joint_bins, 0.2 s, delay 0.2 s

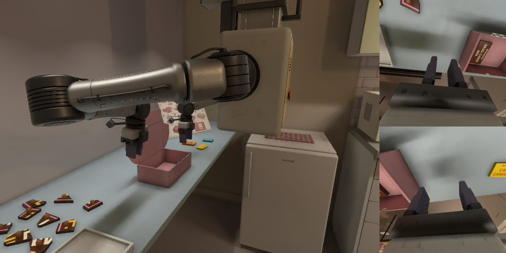R joints 57 64 -82 116 68 -77 51, 413 -323 972, -1 0 -100, 4 -100 0, 66. L joints 82 39 -101 125 67 -80 90, 411 128 1046, 14 0 -99, 2 -100 0, 26. Torso joints 633. Base. Camera -111 760 1347, 41 -88 -24, -91 -42 0

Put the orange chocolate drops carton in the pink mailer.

126 131 131 102 135 137 97 179 128 128 128 128 128 128 128 71 128 128 128 128
